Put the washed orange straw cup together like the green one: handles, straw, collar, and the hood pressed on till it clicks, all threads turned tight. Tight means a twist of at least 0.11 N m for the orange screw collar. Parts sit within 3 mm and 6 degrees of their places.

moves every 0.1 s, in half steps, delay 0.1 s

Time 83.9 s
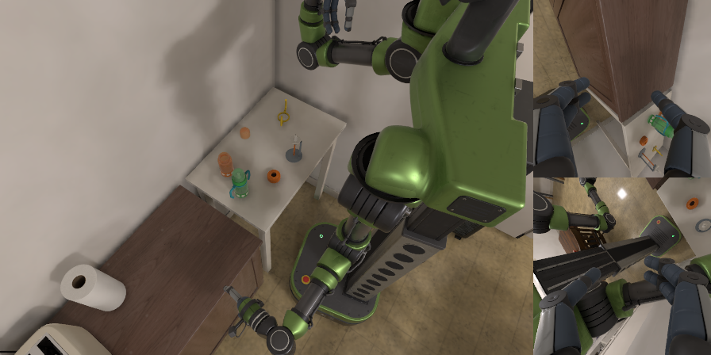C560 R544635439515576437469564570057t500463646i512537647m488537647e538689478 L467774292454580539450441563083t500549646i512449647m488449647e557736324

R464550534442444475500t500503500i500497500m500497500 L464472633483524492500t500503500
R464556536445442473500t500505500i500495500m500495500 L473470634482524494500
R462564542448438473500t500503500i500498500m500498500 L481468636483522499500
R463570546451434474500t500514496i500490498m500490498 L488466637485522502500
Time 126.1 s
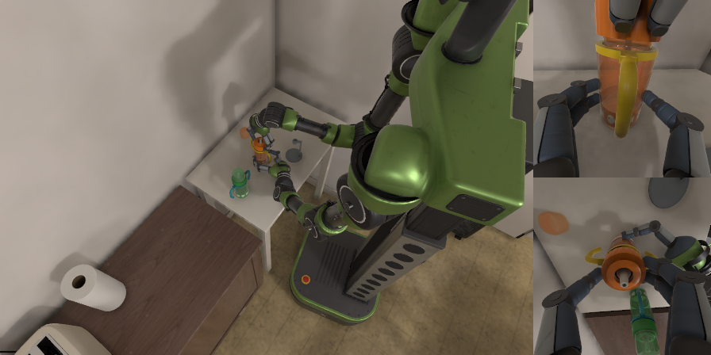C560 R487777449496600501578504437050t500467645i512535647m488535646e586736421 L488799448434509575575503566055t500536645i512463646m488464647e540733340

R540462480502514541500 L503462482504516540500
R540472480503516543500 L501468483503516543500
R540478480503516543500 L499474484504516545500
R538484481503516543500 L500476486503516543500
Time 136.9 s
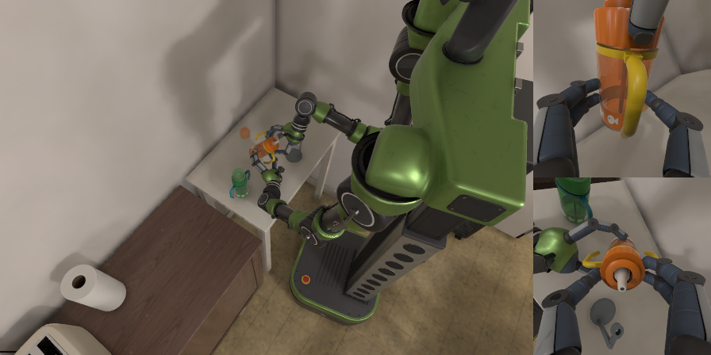C560 R501768441435575513467457584052t500465645i512535646m488534646e609735412 L488785442464470588571553547055t500535645i512463646m488463647e536733336

R501498497408604522500
R499498498408606522500
R502498499409604521500
R502498499417594518500
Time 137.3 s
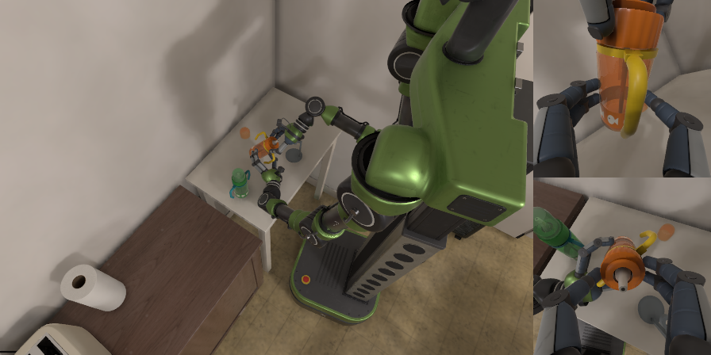C560 R501768441435575513523503597052t500465645i512535647m488534646e615733406 L488785442464470588571552547055t500536645i512463646m488463647e536733336

R502498499428582516500
R502498499441568515500
R502498499454556512500
R502498499469538507500
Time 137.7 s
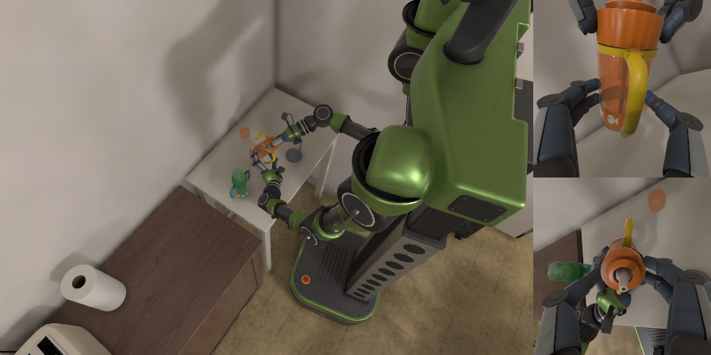C560 R501768441435575512562543566052t500466645i512535647m488534646e623730403 L488785442464470588571553547055t500536645i512463646m488463647e536733336

R502498499
hold
hold
hold
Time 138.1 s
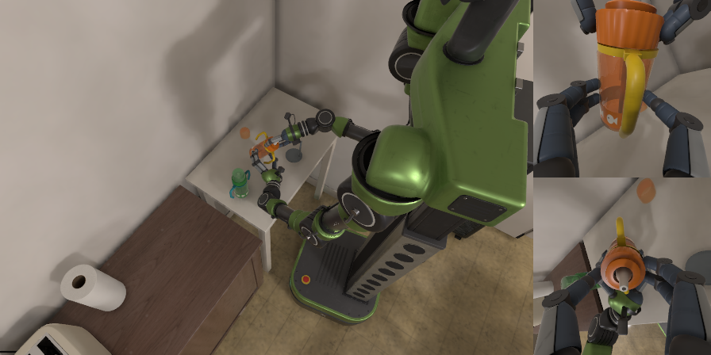C560 R501768441435575513570552550052t500466645i512535647m488534646e626729403 L488785442464470589571553546055t500536645i512463646m488463647e536733336

hold
hold
hold
R501496497
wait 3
Rt500508499i500493499m500493500
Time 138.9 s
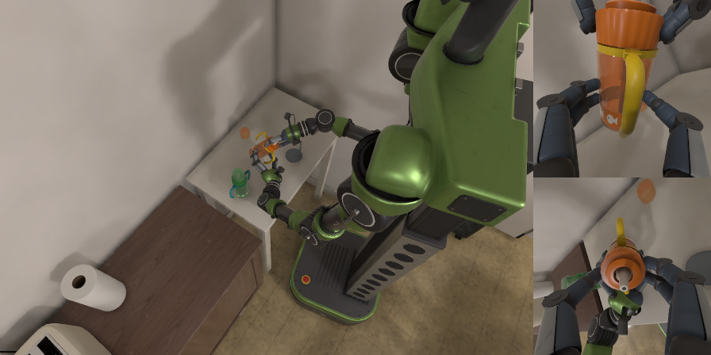C560 R501768441435575513570552550052t500466645i512536647m488534646e626729403 L488785442464470589571553546055t500535645i512463646m488463647e536733336

Rt500503500i500498500m500498500
Rt500499500i500501500m500501500
R505496497t500498500i500502500m500502500
R516484495498502501500t500496500i500503500m500502500
R529470494t500496500i500504500m500503500
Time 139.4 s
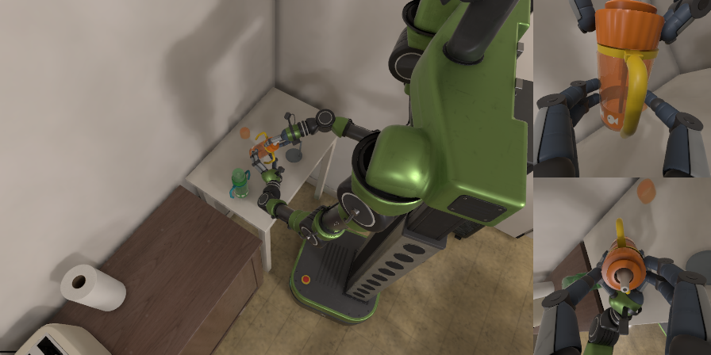C560 R501768441435575513570552549056t500464645i512537647m488537647e626729403 L488785442464470588571553547055t500536645i512463646m488463647e536733336

R543452490t500489500i500509500m500510500
R550444490i500507500
R546448490t500493500m500506500 L503502501500496493500
R534460493 L502508503499494484500
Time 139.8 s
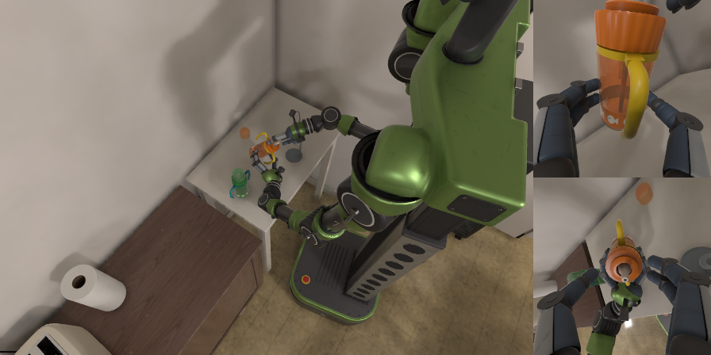C560 R506762440435575513570553549072t500456645i512544647m488545647e630727399 L488785442464470588570553547055t500536645i512464646m488464647e536733336

R522474498502498499500 L501514506499490472500
R509482504 L503520508498486463500
R502490511504496495500 L504522510498484459500
R492494521506496494500 L505522511497484457500
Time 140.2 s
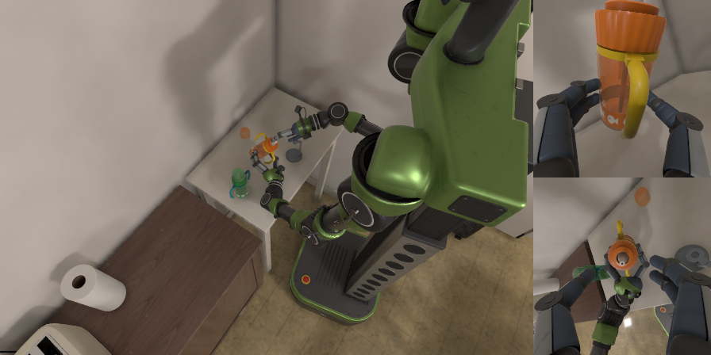C560 R510757439435575513570552549075t500453645i512546647m488546647e632725396 L488787443457474586574545550055t500536645i512464646m488464647e537733336

R469496549512490485500 L505520511497484457500
R448500579519484477500 L503520512497484457500
R429506602523480469500 L502522511499484456500
R422514609527478467500 L501522513498484454500
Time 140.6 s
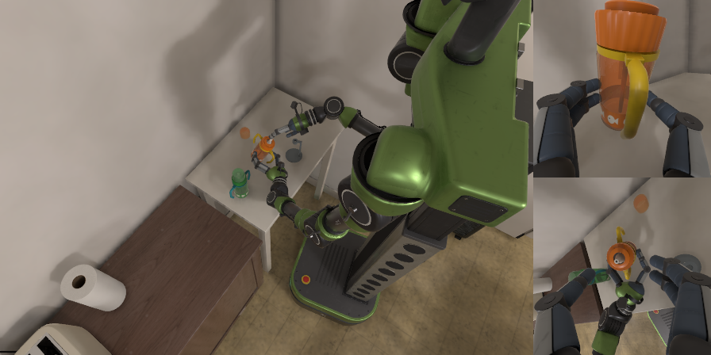C560 R507756445439578514570545555076t500453645i512546647m488546647e624729399 L489791445445487582578528557055t500536645i512464646m488464647e539733336

R418530607527480467500 L501528513498484454500
R418548600525480468500 L502532515497484457500
R423570588521482473500 L503534512498486463500
R425586577519484477500 L502532511498490471500
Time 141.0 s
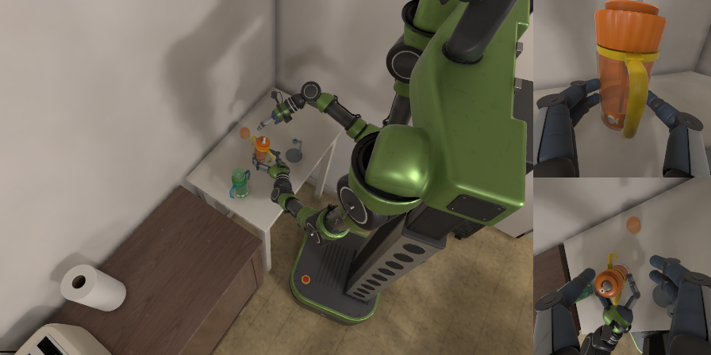C560 R494761463451585519569524568076t500453645i512546647m488546647e602736413 L488795447436503577577509563055t500536645i512464646m488464647e540733337

R429600567516488481500 L500524507
R431606559514490484500 L499518503499496491500
R433612555512490485500
R437612551512490488500
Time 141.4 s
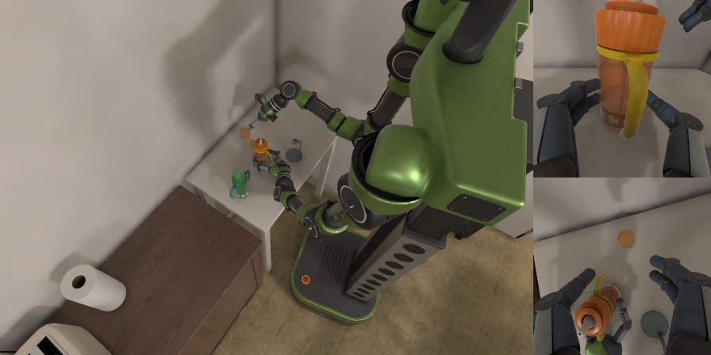C560 R482776474460588524566510575076t500453645i512546647m488546647e587736424 L488800448434512574575500567055t500536645i512464646m488464647e539732341

R445602544510492489500
R457586533507494493500
R473556521
R487528510503498498500
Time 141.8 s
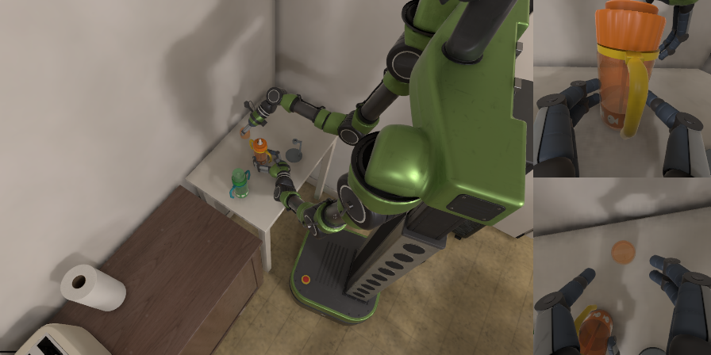C560 R473793482464589527562502578076t500453645i512546647m488546647e575733432 L488801449433512574574500567055t500536645i512464646m488464647e539732342

hold
hold
hold
hold
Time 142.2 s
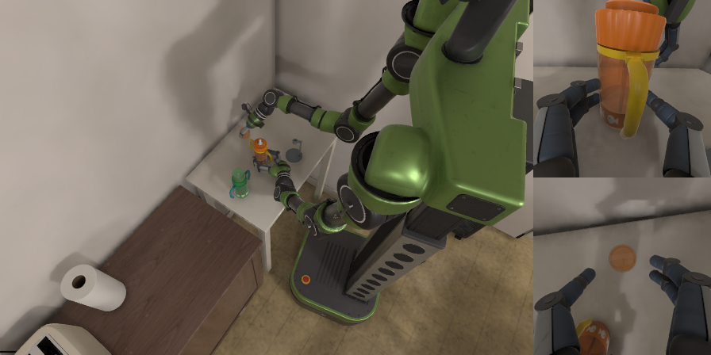C560 R471796484465589527562500579076t500453645i512546647m488546647e573732434 L488801448433512574574500567055t500536645i512464646m488464647e539732342

hold
hold
R495516503t500504500i500496500m500496500
R488532507t500505500
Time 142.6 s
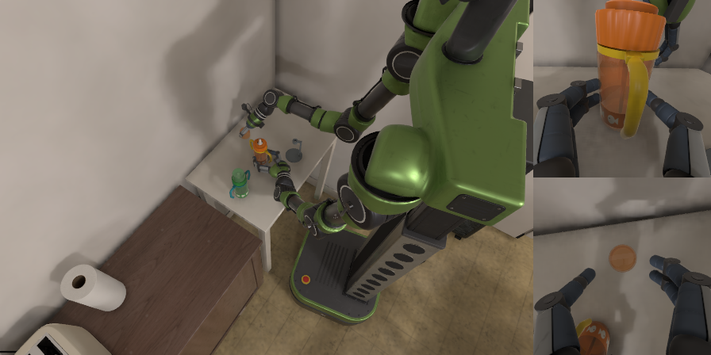C560 R471797484465589527562500579075t500453645i512546647m488546647e572732434 L488801449433512574574500567055t500536645i512464646m488464647e539732342

R481546512t500505500i500495500m500496500
R481548514t500505500i500495500m500495500
R484540512t500505500i500495500m500495500
R489532509t500505500i500495500m500495500
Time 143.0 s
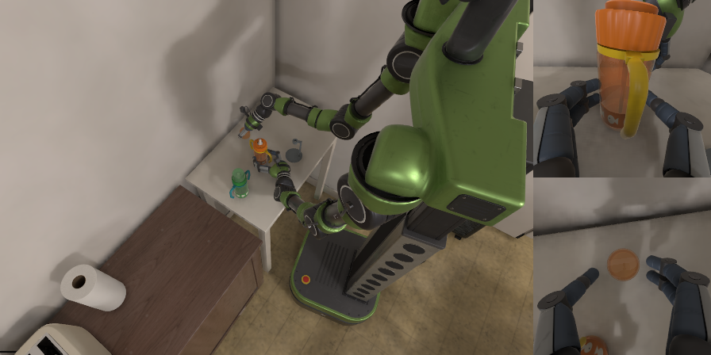C560 R469804486465589527562500579064t500459645i512540647m488541647e569731437 L488801448433512574574500567055t500536645i512464646m488464647e539732342

Rt500505500i500495500m500495500
R498508501t500505500i500495500m500495500
Rt500505500i500495500m500495500
Rt500505500i500495500m500495500
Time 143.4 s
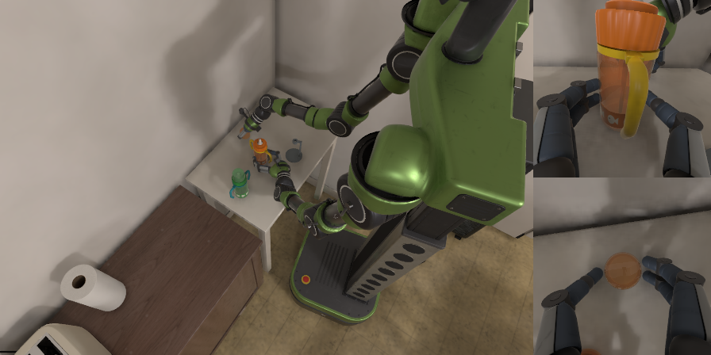C560 R467807487465589527562500579053t500465645i512535647m488536647e566730439 L488801448433512574574500567055t500536645i512464646m488464647e539732342

Rt500505500i500495500m500495500
Rt500505500i500495500m500494500
Rt500499500i500499500m500498500
R501496497t500505499i500496499m500496499
R501486497t500510497i500492498m500493498
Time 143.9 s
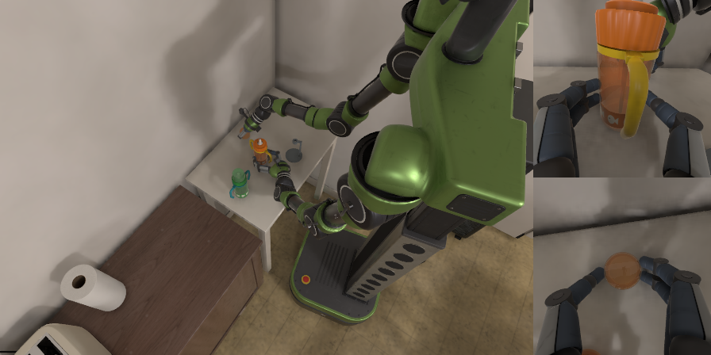C560 R467807487465589527562500579047t500467646i512531647m488531647e566729439 L488801448433512574574500567055t500536645i512464646m488464647e539732342

R501472497t500515496i500489497m500490497
R502452492
R505434485m500490498
R511414468500498500500
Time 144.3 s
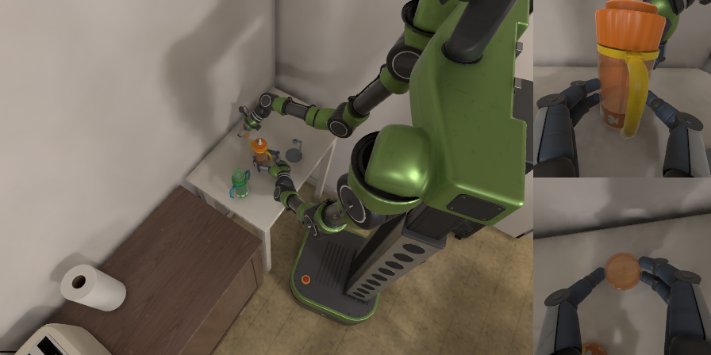C560 R467803486465589527562500579044t500470645i512531647m488531646e567730438 L488801449433512574574500567055t500536645i512464646m488464647e539732342

R516398450500496500500
R521386435500492500500
R524380424500492500500
R524380417500490500500
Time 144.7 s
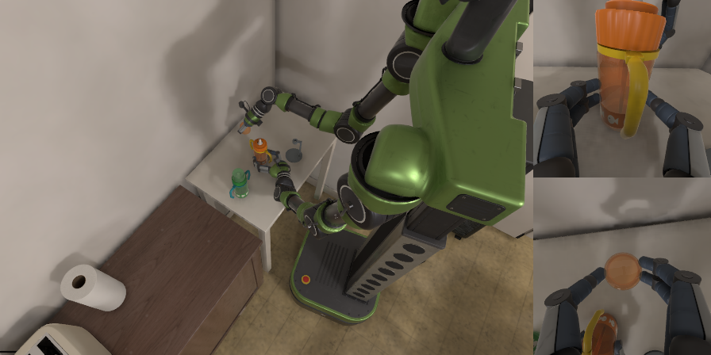C560 R470787479464589527560500580044t500470645i512531646m488531646e572732433 L488801448433512574574500567055t500536645i512464646m488464647e539732342

R524384413500488500500
R523388408500486500500
R526398404499484498500
R529418407499482498500
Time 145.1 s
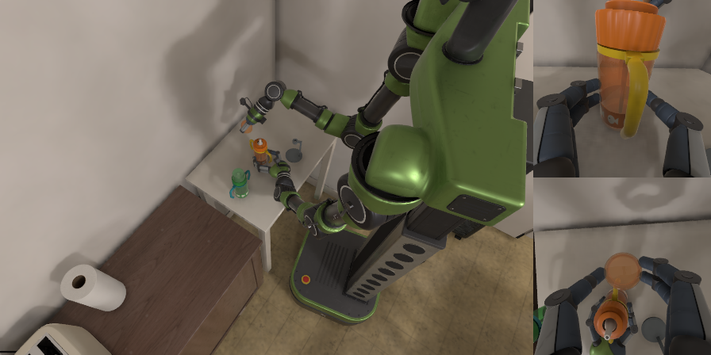C560 R473769466462589524554500584044t500470645i512531646m488531646e579734428 L488801448433512574574500567055t500536645i512464646m488464647e539732342

R536440414499480498500
R551470431500480500500
R562492445500480500500
R560508463500484500500
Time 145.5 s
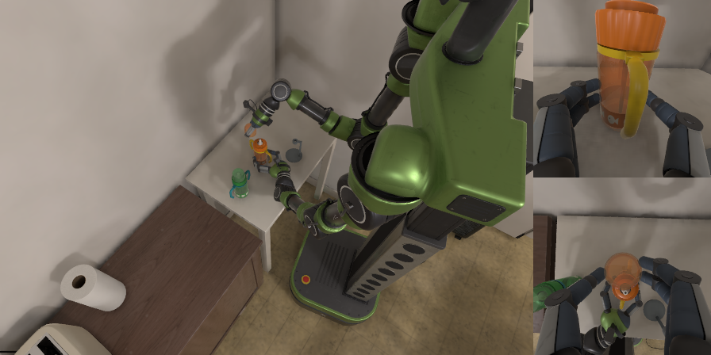C560 R479760453460589520545500589044t500470645i512531646m488531646e583735424 L488801448433512574574500567055t500536645i512464646m488464647e539732342

R547514478
R529518487500494500500
R516518492
R507514496
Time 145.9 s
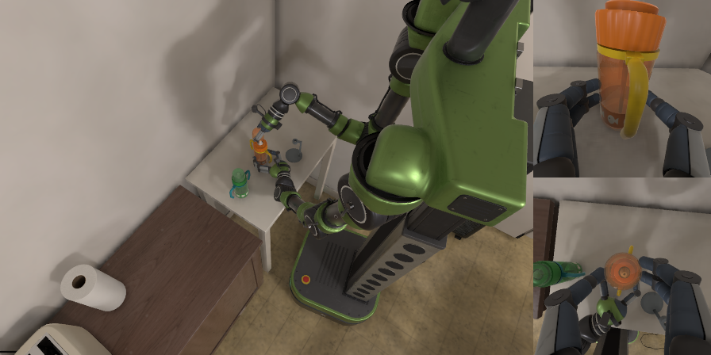C560 R486762449459589518540500592044t500470645i512531646m488531646e591736421 L488801448433512574574500567055t500536645i512464646m488464647e539732342

R503508498
hold
hold
hold
hold
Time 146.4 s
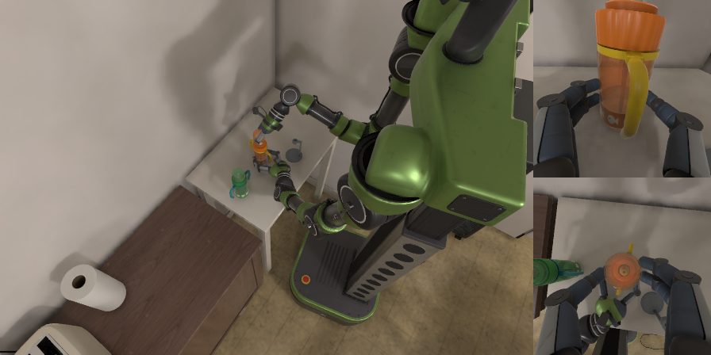C560 R487764449459590518540500592044t500470645i512531646m488531646e592736420 L488801448433512574574500567055t500536645i512464646m488464647e539732342

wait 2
R505508497505500511500t500516496i500487497m500487497
R511518495509500523500t500524492i500480495m500481495
R516530492513500532500t500526491i500478494m500479494
R521536492517500534500t500526491m500478494
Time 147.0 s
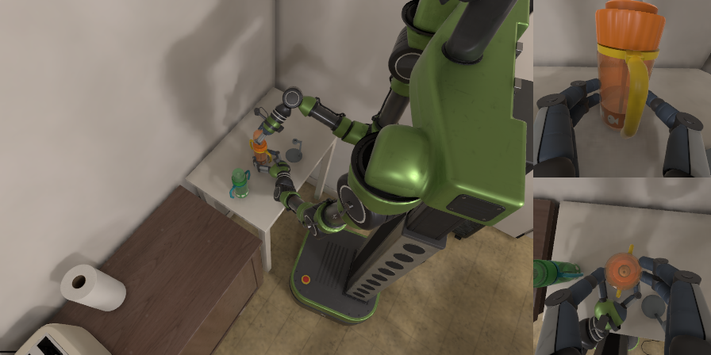C560 R487766449454586520540500592043t500471644i512531646m488531646e595736419 L488801448433512574574500567055t500536645i512464646m488464647e539732342

R515534493511500526500
R510530496
R500520500
R492514503
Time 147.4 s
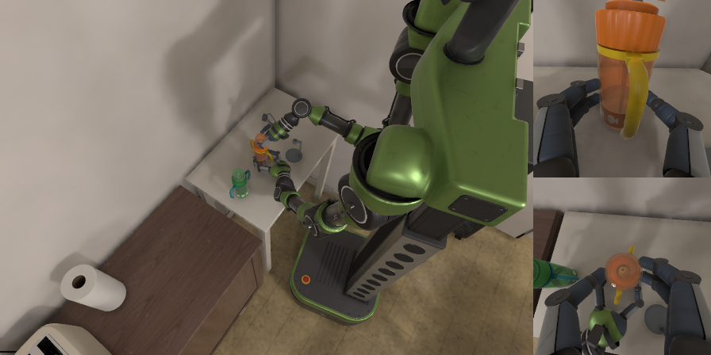C560 R489771448443578524540500592042t500471644i512531646m488531646e605735414 L488801448433512574574500567055t500536645i512464646m488464647e539732342

R488508503499500494500
R486504504494500487500
R486502504490500476500
R489502505487500468500
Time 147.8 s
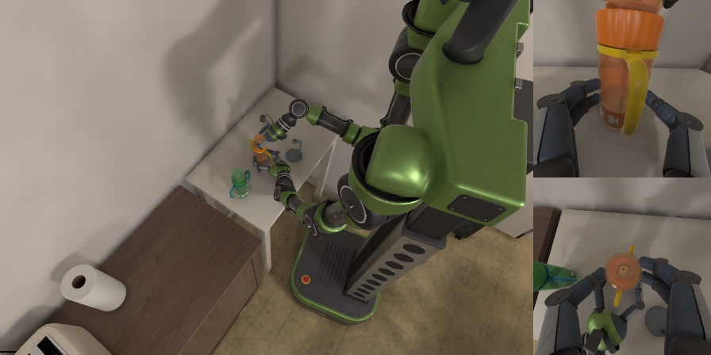C560 R487772449445581523540500592042t500471644i512531646m488531646e603736415 L488801448433512574574500567055t500536645i512463646m488464647e539732342

R494508501488500470500 L503500498
R500514500491500477500
R503522498
R503528498
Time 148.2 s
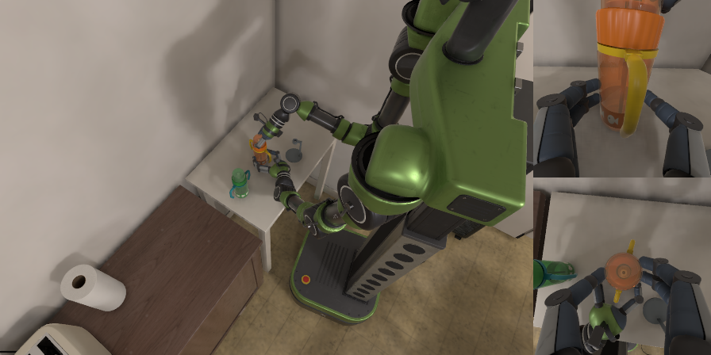C560 R486773449458589518540500592042t500471644i512530646m488531646e595736419 L488801448433512574574500567055t500536645i512463646m488464647e539732342

R503536498
R502538499
R500538500
hold
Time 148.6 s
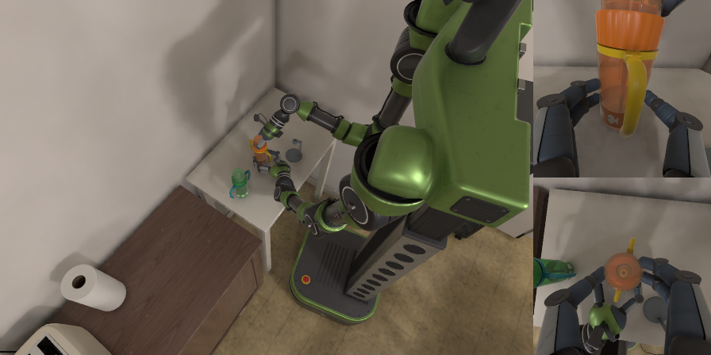C560 R487774449458589518540500592042t500471644i512530646m488530645e594736419 L488801448433512573574500567055t500536645i512463646m488464647e538732343

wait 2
R500516500
R501500502
R500492500
R500488500
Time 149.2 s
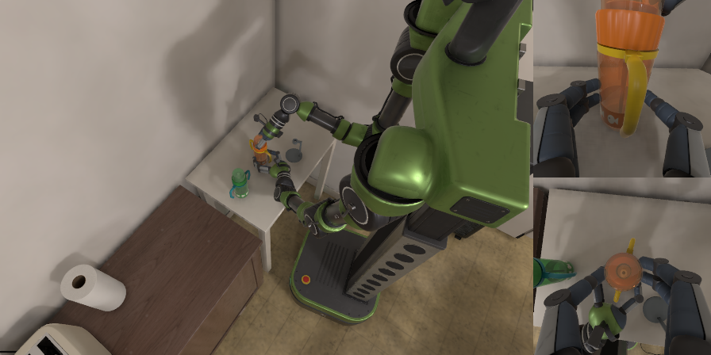C560 R487774449458589518540499592042t500471644i512530646m488531645e594736419 L488801448433512574574500567055t500536645i512463646m488464647e538732343

hold
hold
hold
hold
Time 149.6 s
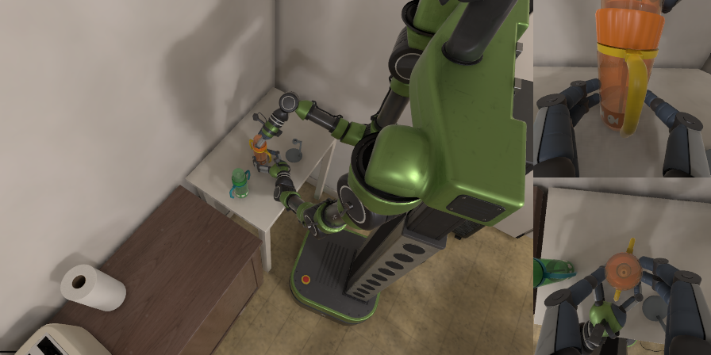C560 R487773449460590518540500592042t500471644i512531646m488531646e594736419 L488801449433512574574500567055t500536645i512463646m488464647e539732342

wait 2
R502500499t500513497i500489498m500489498 Lt500488498i500511499m500510499
R502502499t500499500i500499500m500499500 Lt500501500i500501500m500501500
R502504499t500499500i500501500m500501500 Lt500502500i500499500m500499500
Rt500498500i500503500m500503500 L504500495t500502500i500497500m500497500
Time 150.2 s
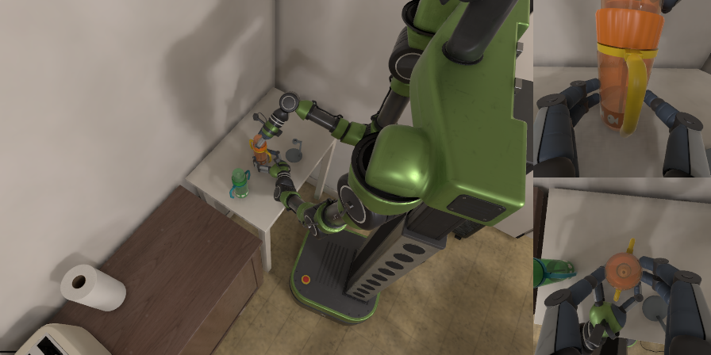C560 R487773450459590518540500592044t500470644i512531647m488531646e594736419 L488801448433512574574500567057t500537645i512463646m488463647e539732342

Rt500497500i500504500m500504500 L516498483t500503500i500497500m500496500
R501496497t500492500i500508500m500508500 L528494466t500508500i500492500m500492500
R502472496t500485501i500513500m500514500 L547490447t500516500i500485500m500485500
R506442494i500511500m500511500 L560486430t500518500i500484500m500484500
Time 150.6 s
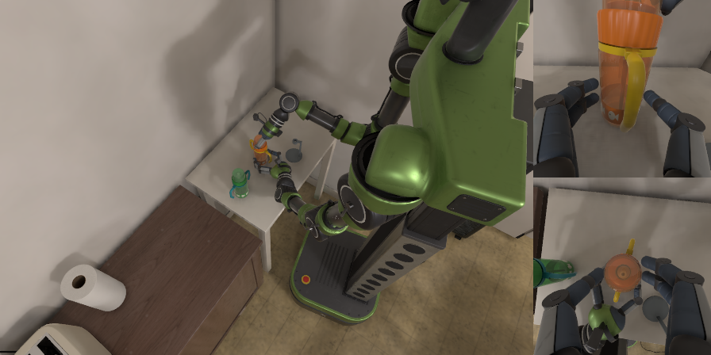C560 R487774450459590518540500592052t500466644i512535647m488536646e594736419 L490801447433512574574500567065t500541645i512459646m488459647e541733339

R520406490 L571480421i500488500
R533386484m500502500 L572474418
R541386482 L565472427
R541402482 L552474440
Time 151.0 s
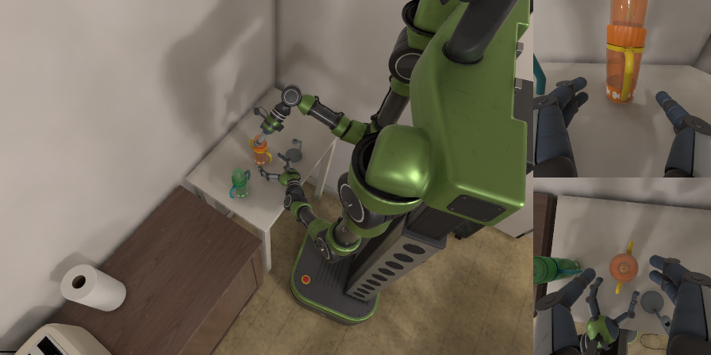C560 R488762449459589518540500592075t500453645i512546647m488546646e593736419 L499799436433512573574500567097t500558645i512443647m488444647e549736322

R529434487 L534482460
hold
hold
hold
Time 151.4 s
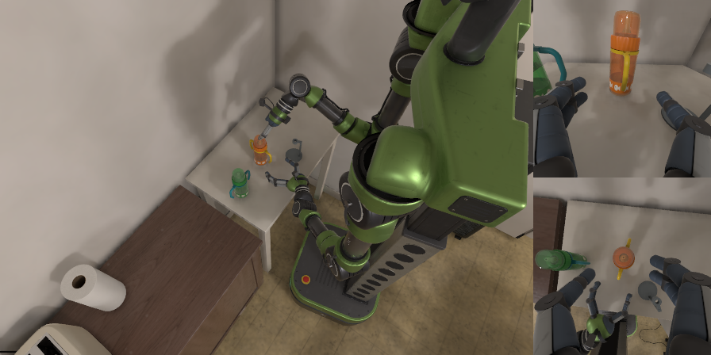C560 R494750446459589518540500592076t500453645i512546647m488546646e594736419 L506795428433512574574500567098t500558645i512443647m488443647e553736311

L502498499
hold
R503498498
hold
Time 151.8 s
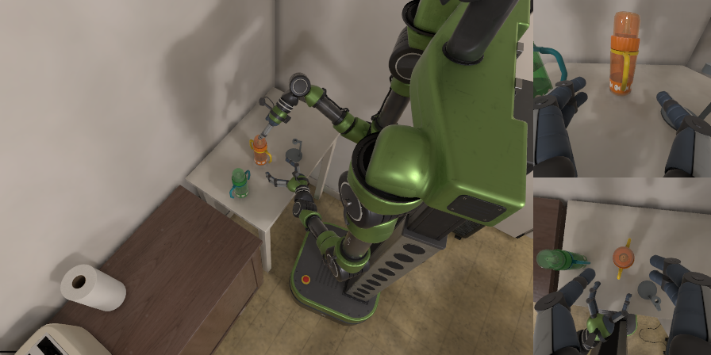C560 R494749446459590518540500592076t500453645i512546647m488546646e594736419 L506795428433512574574500567098t500558645i512443647m488443647e553736311

hold
hold
hold
hold
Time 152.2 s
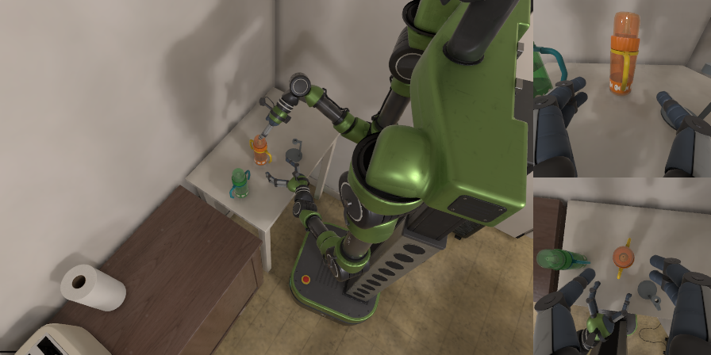C560 R494749446459590518540500592076t500453645i512546647m488546646e594736419 L506795428433512574574500567098t500558645i512443647m488443647e553736311

hold
hold
hold
hold
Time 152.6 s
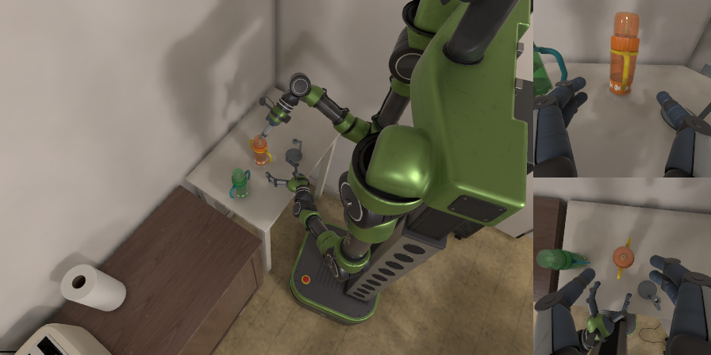C560 R494749446459590518540500592076t500453645i512546647m488546646e594736419 L506795428433512574574500567098t500558645i512443647m488443647e553736311

done
